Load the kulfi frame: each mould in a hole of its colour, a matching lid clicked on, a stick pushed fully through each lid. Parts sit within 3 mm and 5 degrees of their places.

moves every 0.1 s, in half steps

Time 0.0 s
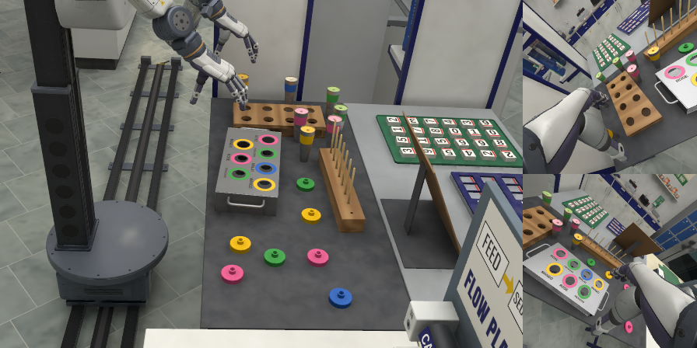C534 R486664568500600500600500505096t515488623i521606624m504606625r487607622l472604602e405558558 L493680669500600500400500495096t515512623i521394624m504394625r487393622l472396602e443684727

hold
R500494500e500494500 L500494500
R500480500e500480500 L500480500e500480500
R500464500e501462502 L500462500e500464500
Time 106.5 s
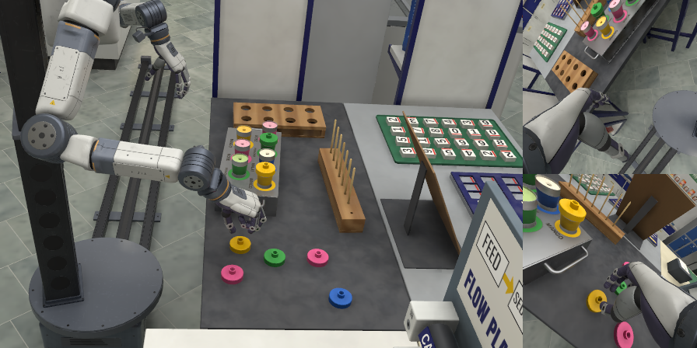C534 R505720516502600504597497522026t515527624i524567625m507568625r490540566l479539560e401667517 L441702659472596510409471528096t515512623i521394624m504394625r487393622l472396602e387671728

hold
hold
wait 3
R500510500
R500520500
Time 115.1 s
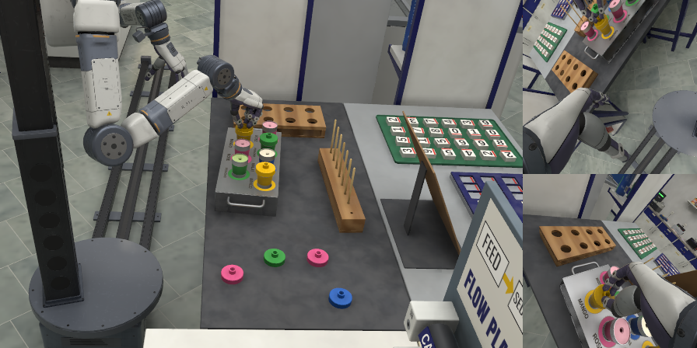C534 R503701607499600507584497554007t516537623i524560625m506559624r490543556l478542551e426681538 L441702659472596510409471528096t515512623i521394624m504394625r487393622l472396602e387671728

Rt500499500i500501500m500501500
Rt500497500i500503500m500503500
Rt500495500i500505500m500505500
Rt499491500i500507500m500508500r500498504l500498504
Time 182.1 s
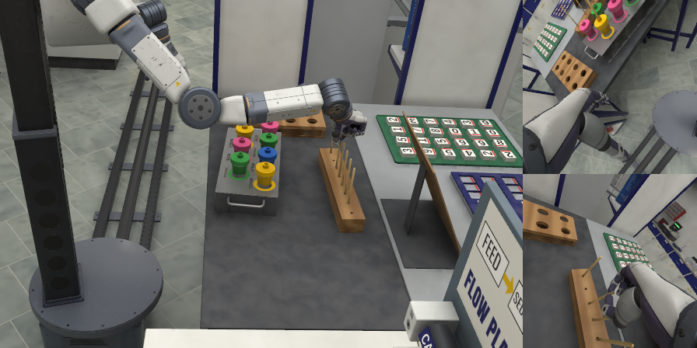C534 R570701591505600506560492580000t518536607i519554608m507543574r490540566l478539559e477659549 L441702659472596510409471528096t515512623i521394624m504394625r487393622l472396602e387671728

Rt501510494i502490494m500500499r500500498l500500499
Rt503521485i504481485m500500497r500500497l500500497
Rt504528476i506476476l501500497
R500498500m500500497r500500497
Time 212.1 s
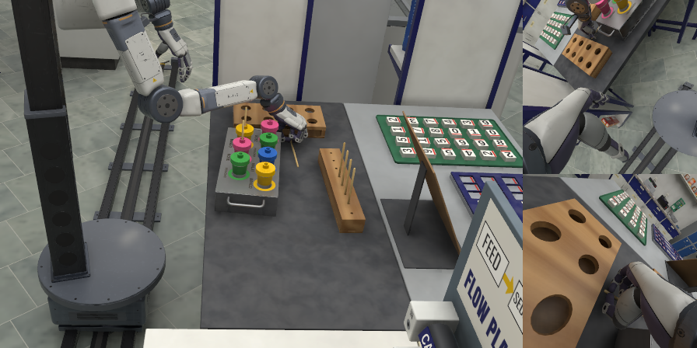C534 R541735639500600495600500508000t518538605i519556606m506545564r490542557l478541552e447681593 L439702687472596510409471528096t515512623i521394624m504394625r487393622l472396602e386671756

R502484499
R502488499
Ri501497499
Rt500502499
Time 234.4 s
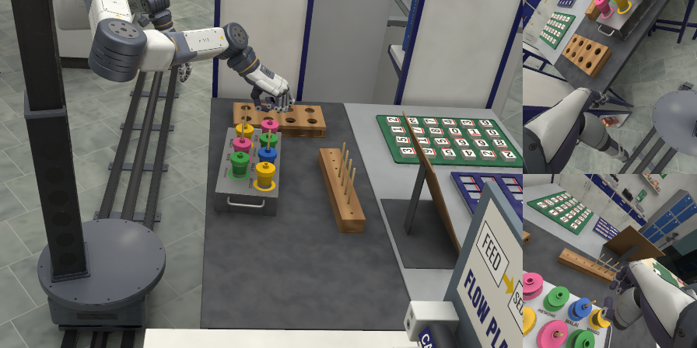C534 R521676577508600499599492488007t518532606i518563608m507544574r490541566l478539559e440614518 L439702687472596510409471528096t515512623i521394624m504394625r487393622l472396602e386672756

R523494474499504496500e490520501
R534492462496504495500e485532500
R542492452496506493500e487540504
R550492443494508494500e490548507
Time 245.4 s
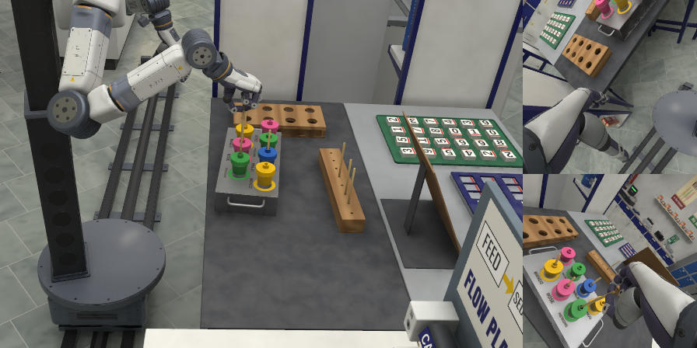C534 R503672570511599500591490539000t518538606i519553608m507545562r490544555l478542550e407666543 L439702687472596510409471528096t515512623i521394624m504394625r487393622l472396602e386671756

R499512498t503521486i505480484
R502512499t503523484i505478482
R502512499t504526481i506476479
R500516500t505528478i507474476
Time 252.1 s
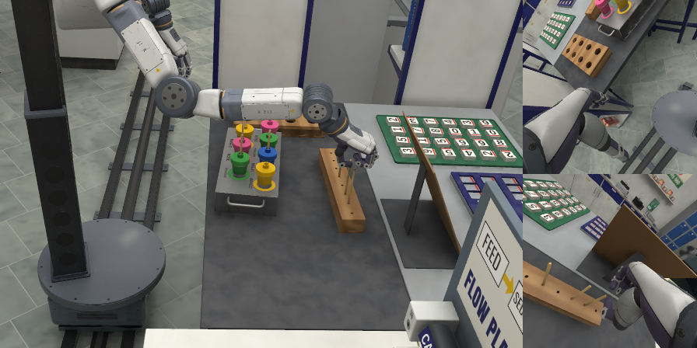C534 R574696550508600501600492505007t518531607i518563608m506544574r490540566l479539559e465658556 L439702687472596510409471528096t515512623i521394624m504394625r487393622l472396602e386671756

R502534499
R502530499
R500522500
hold
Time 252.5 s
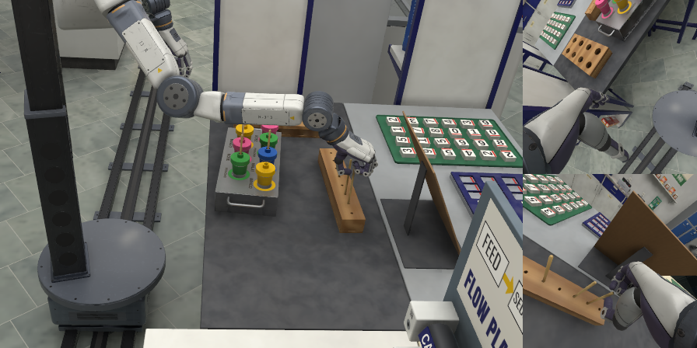C534 R574701550507600500600493505007t518531607i518563608m506544574r490540566l479539559e465658558 L439702687472596510409471528096t515512623i521394624m504394625r487393622l472396602e386671756

hold
Rt500505500i500495500
hold
Ri501495500
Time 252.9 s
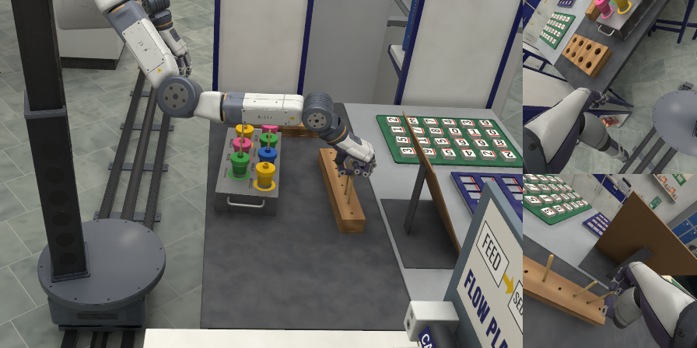C534 R574701550507600500600493505001t518535607i518559608m506544574r490540566l479539559e465658558 L439702687472596510409471528096t515512623i521394624m504394625r487393622l472396602e386671756

Ri501495500
Rt500501500i501495500
Rt500501500i500495500
Rt500502498i500495497
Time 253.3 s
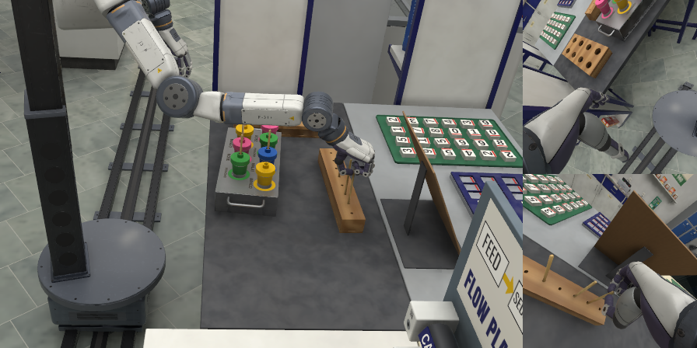C534 R574701550507600500600493505000t518536607i519554609m506544574r490540566l479539559e465658558 L439702687472596510409471528096t515512623i521394624m504394625r487393622l472396602e386671756

Rt502515490i503485489m500500497r500500498l500500498
Rt504525481i506478480r500500497
Rt504527478i506476478m500500497l500500497
R500496500t504526480i506475479m500500497r500500497
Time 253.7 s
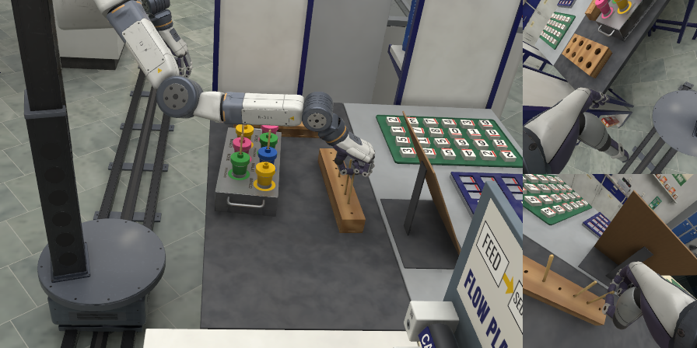C534 R574701550507600500600493505000t518538605i519553607m506544571r490540563l479540557e465658558 L439702687472596510409471528096t515512623i521394624m504394625r487393622l472396602e386671756

R500482500t503523484i505478483m500500497r500500497l501501498
R500464500t503519487i504481486m500500497l501501498
R500444500t502515490i503484489m500500497r500500497l501501498
R500430500t502513492i503486491m500500497l500500498
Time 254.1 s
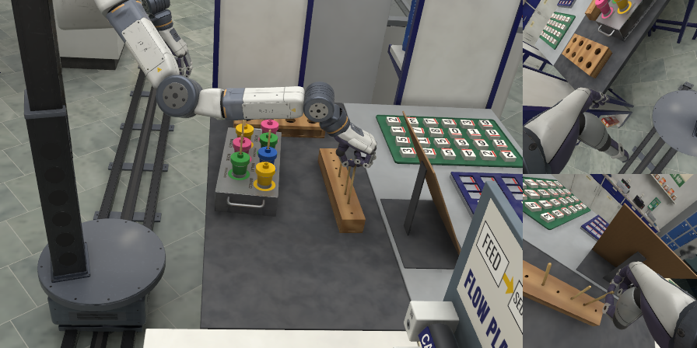C534 R574693550507600500600493505000t518538606i519553608m506544567r490540560l479541554e465657556 L439702687472596510409471528096t515512623i521394624m504394625r487393622l472396602e386671756

R499420498500498500500m500500497r500501497l500500498
R500418500
R500420500t502514491i503487491m500500497r499501498l500500498
R500422500
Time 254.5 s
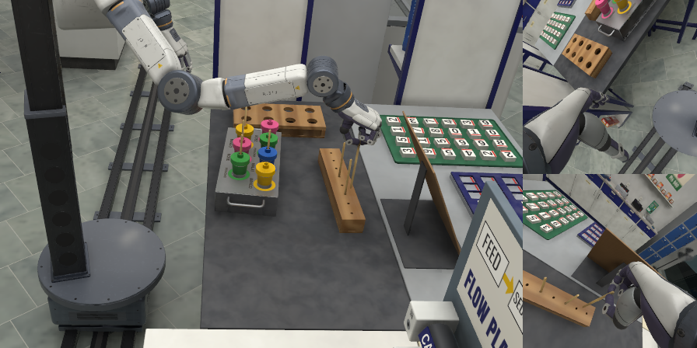C534 R574677550508600500600492506000t518537606i519553608m506544564r490541557l479541552e467653553 L439702687472596510409471528096t515512623i521394624m504394625r487393622l472396602e386671756

R501422502
R499422504m500501499r500501499l500501499
R491424513
R482430522
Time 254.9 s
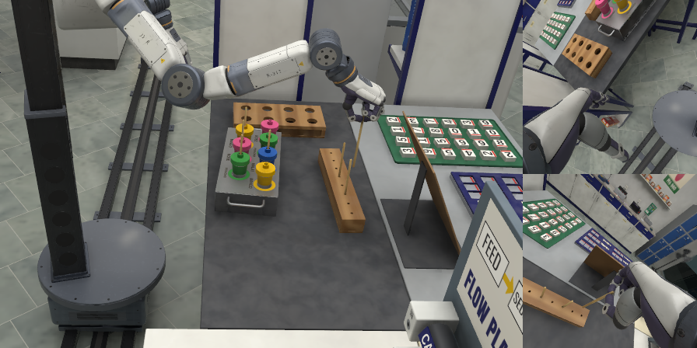C534 R573662551508600500600492505000t518537606i519553608m506545562r490542556l478541551e470648552 L439702687472596510409471528096t515512623i521394624m504394625r487393622l472396602e386671756

R465446544500498500500r500502499
R448466564500494500500
R435490582501492502500t502515490i503486490
R429504591501492502500t503518488i504483487
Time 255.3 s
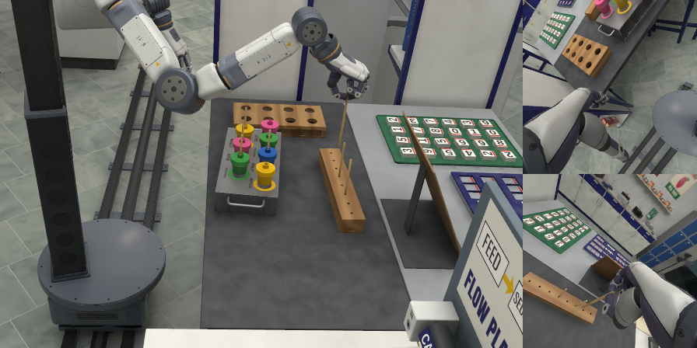C534 R562656564507600500599493509000t518537606i519553608m506545562r490543556l478542551e466651550 L439702687472596510409471528096t515512623i521394624m504394625r487393622l472396602e386671756

R425514596502492501500t503521485i505481484e462548514
R425514596502492499500t504524482i505478481
R425516596501492502500t504526480i506476479
R425516596501492502500t505528477i507475476
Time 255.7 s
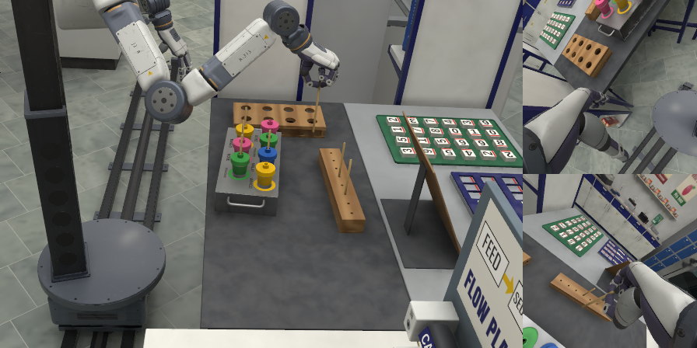C534 R547659583508600500599492514000t518538606i519553608m506545562r490543556l478542551e459660553 L439702687472596510409471528096t515512623i521394624m504394625r487393622l472396602e386671756

R425514596501492502500
R425514596501492502500t505529476i507473475
R427514596501492502500
R428514593500492500500
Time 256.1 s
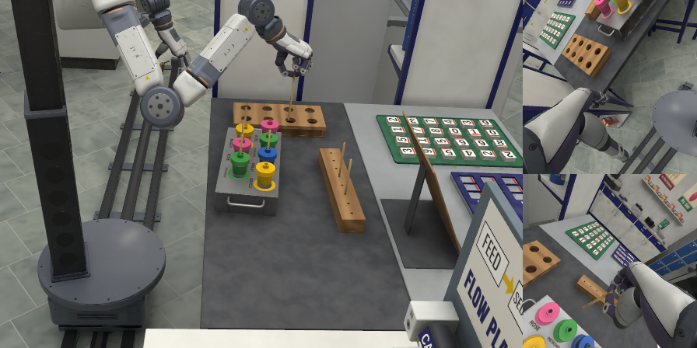C534 R533661602507600501598493519000t517538606i519553608m506545562r490543556l478542551e455666557 L439702687472596510409471528096t515512623i521394624m504394625r487393622l472396602e386671756

R434512585500494500500
R444512571501494502500
R464516547i507472473
R484522522
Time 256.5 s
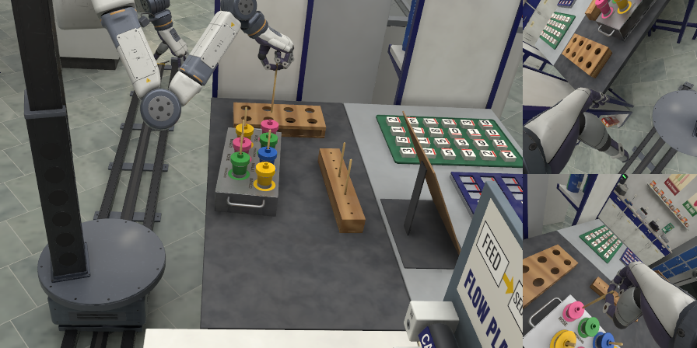C534 R523664615507600501597493522000t517539606i519553609m506545562r490543556l478542551e453670562 L439702687472596510409471528096t515512623i521394624m504394625r487393622l472396602e386671756

R495516506t505526479i507474477
Rt504522483i506477481m500501498r499501498l500501499
Rt503519487i505480485l500501498
Rt502515490i503484489l500501499
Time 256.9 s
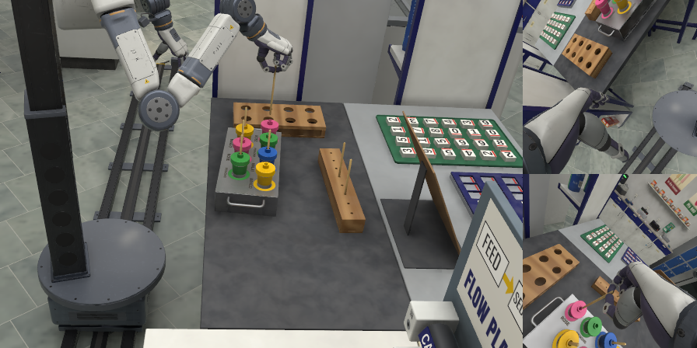C534 R523666615507600501597493522000t517538607i519553609m506546561r489544554l478542550e451671562 L439702687472596510409471528096t515512623i521394624m504394625r487393622l472396602e386671756

Rm500500501r500500501
hold
hold
R499510498501500498500
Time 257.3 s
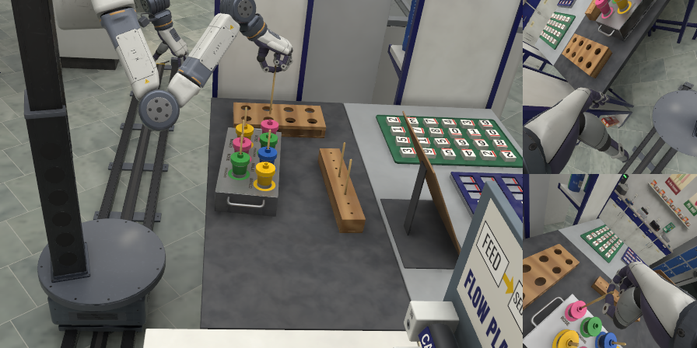C534 R523666615507600501597493522000t517538607i520553609m506546562r490544555l478543550e451671562 L439702687472596510409471528096t515512623i521394624m504394625r487393622l472396602e386671756

R501520496503500497500
R499526496i503485489r500499500l501499501
R499526498502500499500
R500522500502500499500
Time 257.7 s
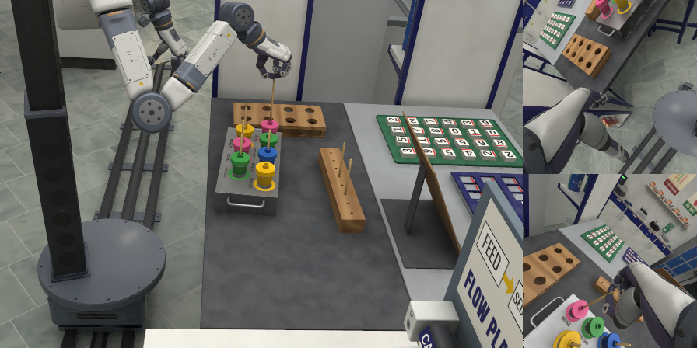C534 R523671615508600503597491522000t517538607i519553608m506546562r490543556l478542550e447672561 L439702687472596510409471528096t515512623i521394624m504394625r487393622l472396602e386671756

R500516500
R500510500
R500508500
R500508500
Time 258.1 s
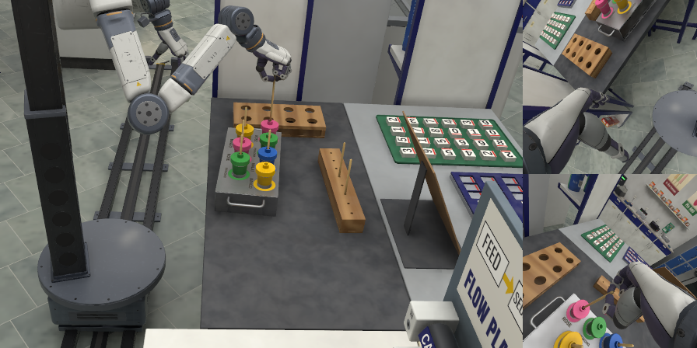C534 R523672615509600504597491522000t517538606i519553608m506546562r490543556l478542551e445673561 L439702687472596510409471528096t515512623i521394624m504394625r487393622l472396602e386671756

R500510500t503518488i504482487m500499501
R502510499t504521486i505480484
R502512499t504524483i505478481
R500512500t505526480i506476478
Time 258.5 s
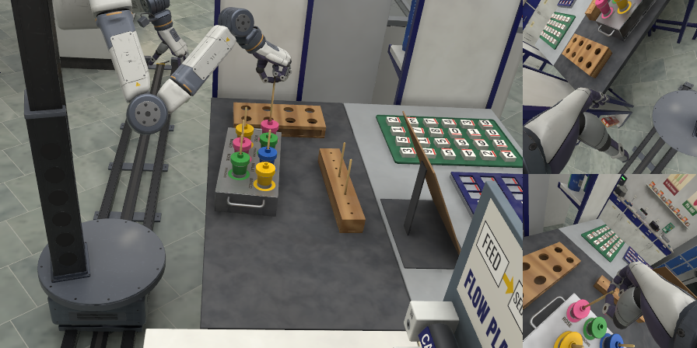C534 R523673615509600504597491522000t517538606i519553608m506545563r490543556l478542551e444673561 L439702687472596510409471528096t515512623i521394624m504394625r487393622l472396602e386671756

R500512500t505528477i507474475
R500516500t505529476i507473474
R500524500
R500542500t506529476
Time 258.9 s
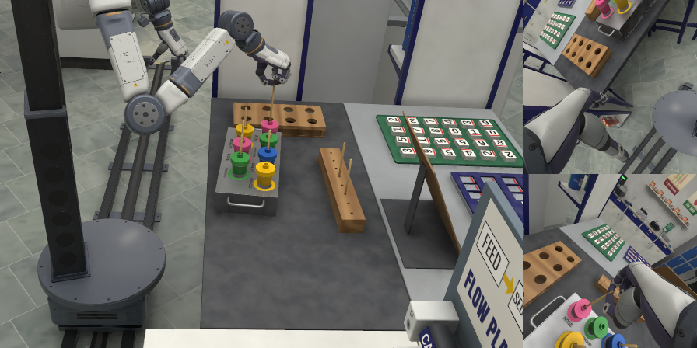C534 R523676615509600504597491522000t517538606i519553608m506545563r490543556l478542551e443674561 L439702687472596510409471528096t515512623i521394624m504394625r487393622l472396602e386671756

R500560500
R500574500
R500578500
R500570500
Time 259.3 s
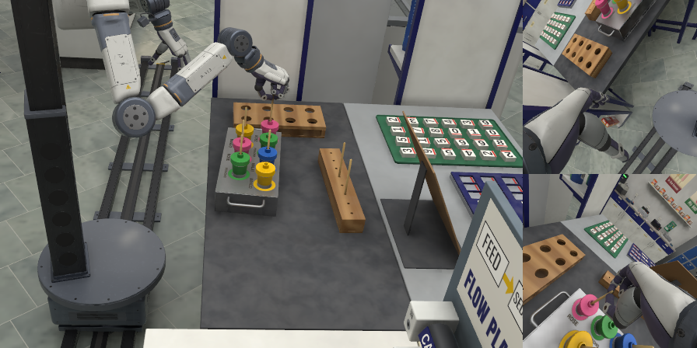C534 R523688615509600504597491522000t517539606i519553608m506545563r490543556l478542551e437676560 L439702687472596510409471528096t515512623i521394624m504394625r487393622l472396602e386671756

R502558499
R502544499
R500532500
R500520500
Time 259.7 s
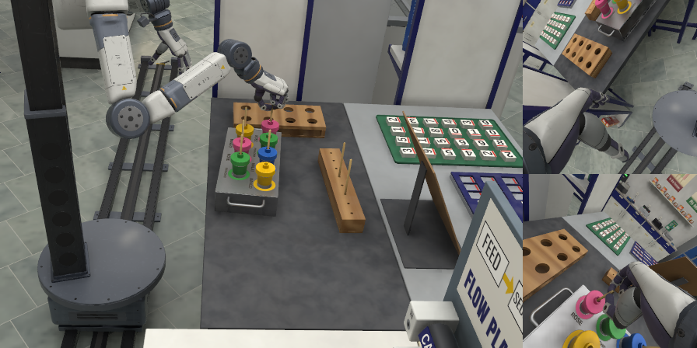C534 R523694615509600504597491522000t517539606i519554608m506545563r490543556l478542551e433677561 L439702687472596510409471528096t515512623i521394624m504394625r487393622l472396602e386671756

hold
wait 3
Rt503516490i504483489
Rt500500499i500499500
Rt500498500i500502500
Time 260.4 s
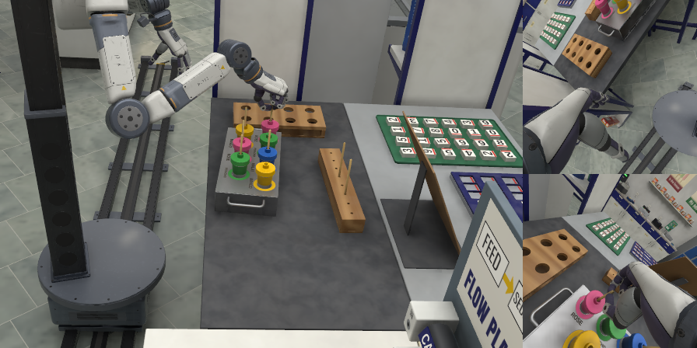C534 R523695615509600504597491522000t517538606i519553609m506545563r490543556l478542551e433677561 L439702687472596510409471528096t515512623i521394624m504394625r487393622l472396602e386671756

Rt500496500i500504500
Rt500491502i499510500m500500502r500499502l500499501
Rt500493501i499508500m500499506r500497503l501498505
Rt500496500r500498506l500499504
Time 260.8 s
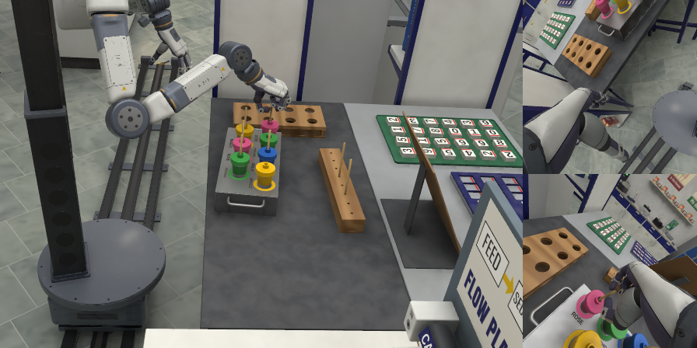C534 R523696615508600504597491522007t517530607i518562608m506544566r490541558l478540553e432677561 L439702687472596510409471528096t515512623i521394624m504394625r487393622l472396602e386671756

Rt500500499m500500506r500499504l501498504
R500494500t500501500m500500506r500500503l500499504
R500480500r500500502l501499504
R501456498m500500502r500500502l500501503
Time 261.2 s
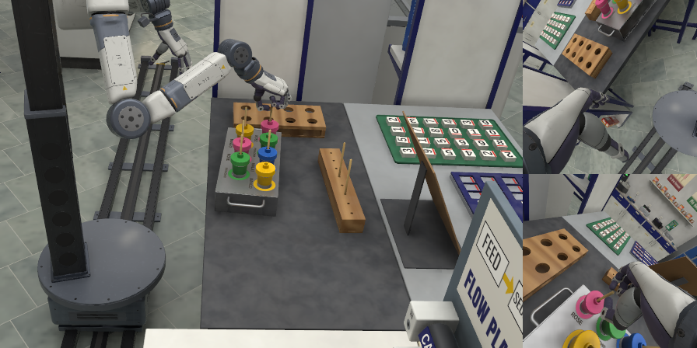C534 R523693615508600504597491522007t517531607i518563608m506544573r490540562l478539558e433677561 L439702687472596510409471528096t515512623i521394624m504394625r487393622l472396602e386671756

R505434496m500500502r500500502l501500502
R519428486500502500500r500500502
R541442471500504500500r500500502
R563466454498506501500r500500502
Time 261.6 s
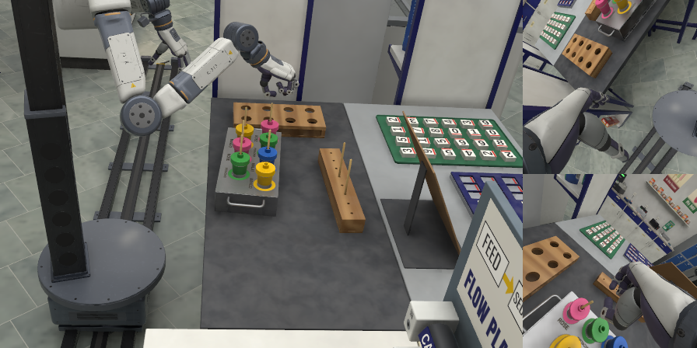C534 R528681611509600503597491521007t517531607i518563608m506544574r490540565l479539559e441674560 L439702687472596510409471528096t515512623i521394624m504394625r487393622l472396602e386671756

R578494441498508501500
R585510436500510500500
R588518433500510500500
R588518433500510500500
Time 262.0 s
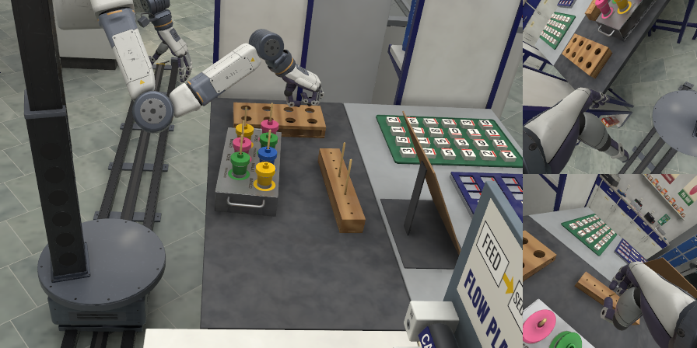C534 R545683598508600502599492514007t517531607i518563608m506544574r490540566l479539559e449670559 L439702687472596510409471528096t515512623i521394624m504394625r487393622l472396602e386671756

R588518433498510499500
R587518436498510499500
R585518436499508498500
R579518443499508498500
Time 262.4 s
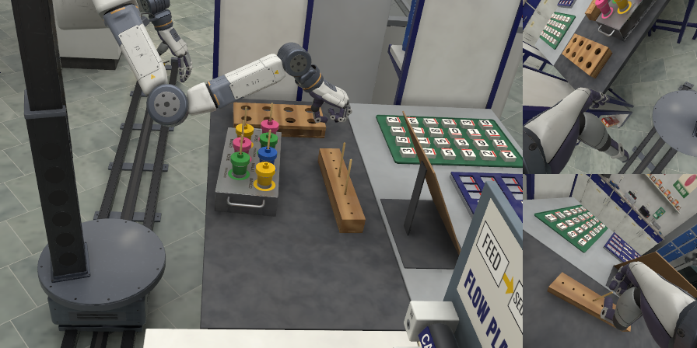C534 R562686585508600502599492508007t517531607i518563608m506544574r490540566l479539559e458665560 L439702687472596510409471528096t515512623i521394624m504394625r487393622l472396602e386671756

R568516450498508499500
R546516465
R526518482
R508518493
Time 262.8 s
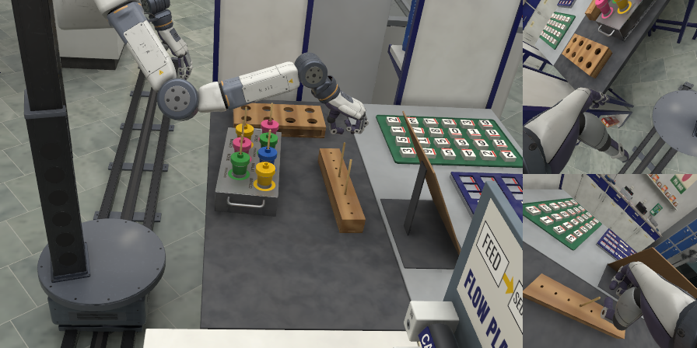C534 R571689579508600500600492506007t517531607i518563608m506544574r490540566l479539559e464662561 L439702687472596510409471528096t515512623i521394624m504394625r487393622l472396602e386671756

hold
R498504501500502500500
hold
hold
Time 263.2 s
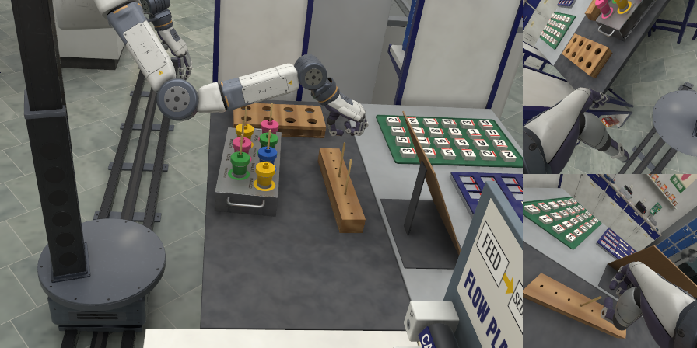C534 R570690579508600500600492505007t517531607i518563608m506544574r490540566l479539559e464662562 L439702687472596510409471528096t515512623i521394624m504394625r487393622l472396602e386671756

hold
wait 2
R502512501
R503524503
R502538506500498500500
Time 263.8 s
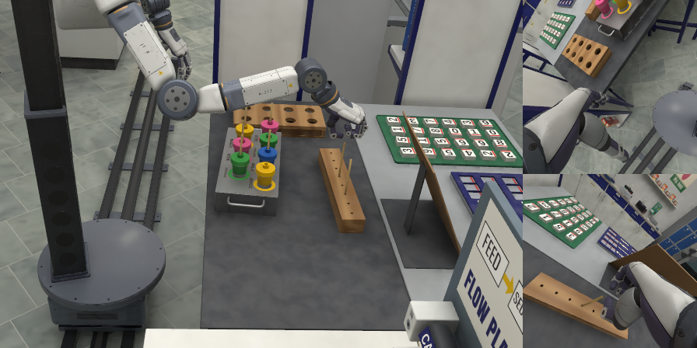C534 R571693579508600500600492505007t517531607i518563608m506544574r490540566l479539559e463663562 L439702687472596510409471528096t515512623i521394624m504394625r487393622l472396602e386671756

R501544504
R501542502
R500532500
R500520500
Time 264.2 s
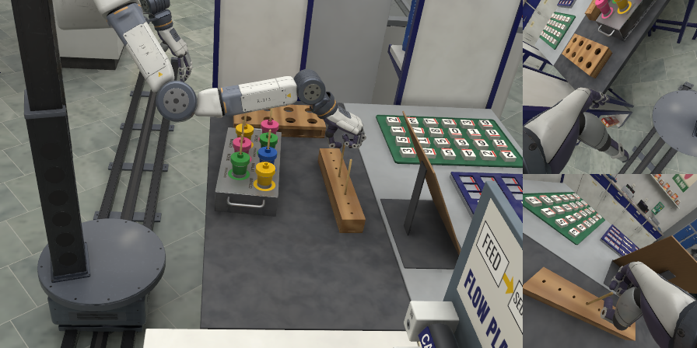C534 R571701580508600500599492506007t517531607i518563608m506544574r490540566l479539559e462665564 L439702687472596510409471528096t515512623i521394624m504394625r487393622l472396602e386671756

R500508500
hold
Rt500505500i500494500
hold
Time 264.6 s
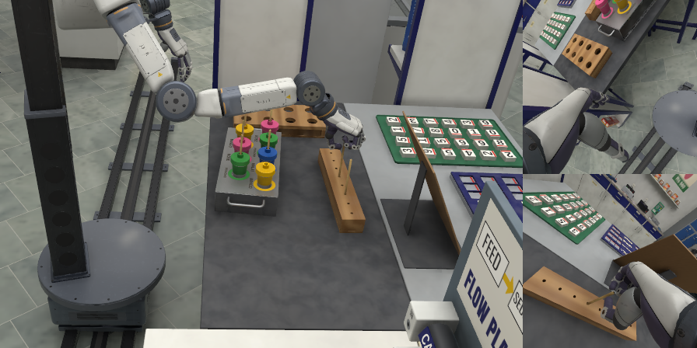C534 R571701580508600500599492506004t517533607i518560609m506544574r490540566l479539559e462665564 L439702687472596510409471528096t515512623i521394624m504394625r487393622l472396602e386671756

hold
Ri501494500
Ri501494500
Rt500501500i501494499
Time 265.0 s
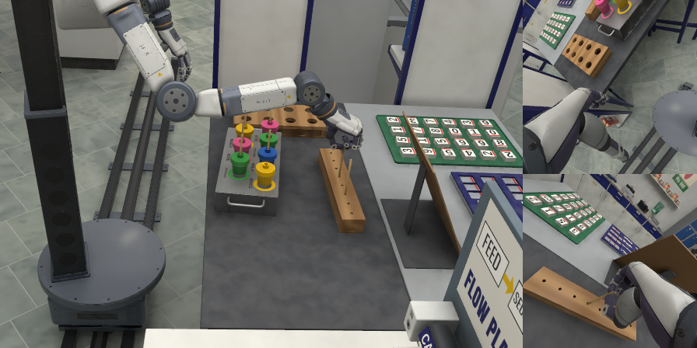C534 R571701580508600500599492506000t517536607i519554609m506544574r490540566l479539559e462665564 L439702687472596510409471528096t515512623i521394624m504394625r487393622l472396602e386671756

Rt501503497i501495496m500500499
Rt502515489i503485488m500500497r500500498l500501498
Rt504525480i506478479r500500497l500500497
Rt504527479i506476478m500500497l501500497
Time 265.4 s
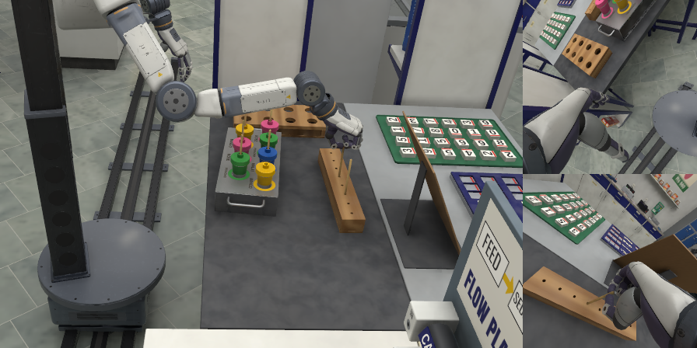C534 R571701580508600500599492506000t518537605i519553607m507544572r490540564l479539557e462665564 L439702687472596510409471528096t515512623i521394624m504394625r487393622l472396602e386671756

R500498500t504528478i506474477m500500497r500500497l501500497
R500484500t504525482i506476481m500500497r500500497
R500466500t503521485i505479484m500500497l500500498
R500444500t503517488i504482487m500500497r500500497l500500498
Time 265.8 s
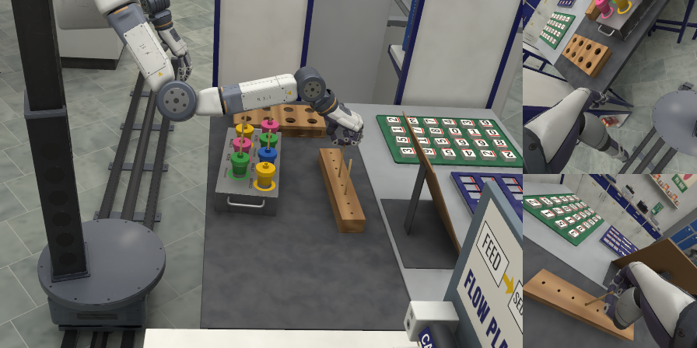C534 R571697580508600500599492506000t517538606i519553608m507544568r490540561l479539555e463664563 L439702687472596510409471528096t515512623i521394624m504394625r487393622l472396602e386671756

R498432501t502514491i503486490m500500497l500501498
R492424502m500500497r500501497l500501498
R483428505
R462436512501496502500t502514491m500500497r500501498l500501498
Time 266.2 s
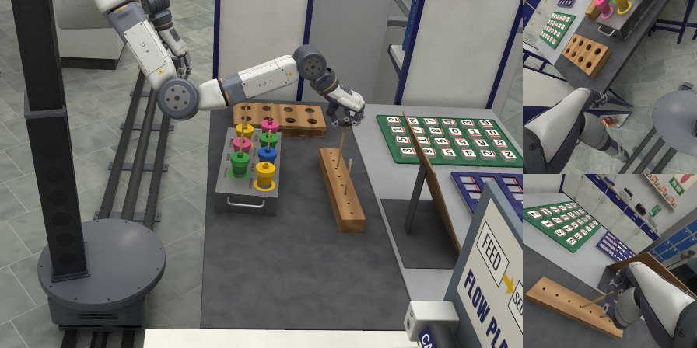C534 R569683581509600500599491506000t518537606i519552608m507544565r490541558l479540552e464661561 L439702687472596510409471528096t515512623i521394624m504394625r487393622l472396602e386671756

R439446519501494502500
R415456528500490500500t502515490i503485489m500501498r500501499
R401462532500490500500t503518488i504483487l500501499
R393464535500488500500t503521485i504480484r499501499e444518475
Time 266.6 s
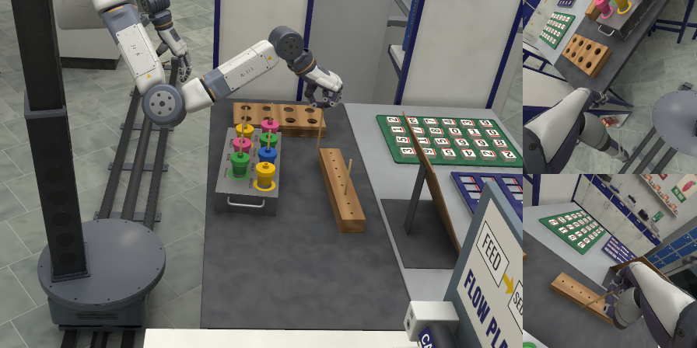C534 R552674586509600501599491512000t518537606i519552608m507545563r490542556l478541551e456663555 L439702687472596510409471528096t515512623i521394624m504394625r487393622l472396602e386671756

R392464537501488502500t504524482i505478481r499501499
R392464537501488502500t504526480i506476479
R396466536501490502500t505528477i507474476r500501500
R405470531501490502500
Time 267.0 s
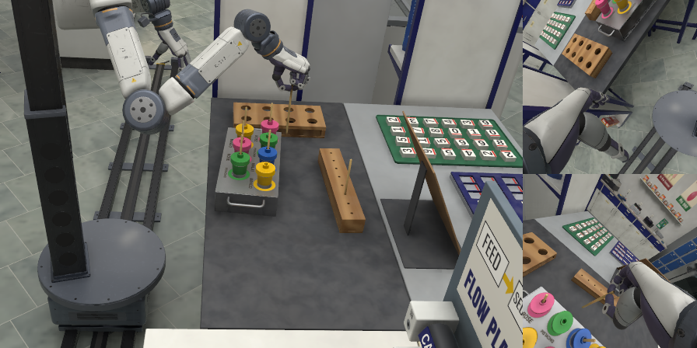C534 R531666593509600501598491519000t518538606i519553608m507545563r490543556l478542551e446666551 L439702687472596510409471528096t515512623i521394624m504394625r487393622l472396602e386671756

R420476526501492502500t505529475i507473474
R449494518501494502500t505529476
R476510510
Rt505528478i507473476
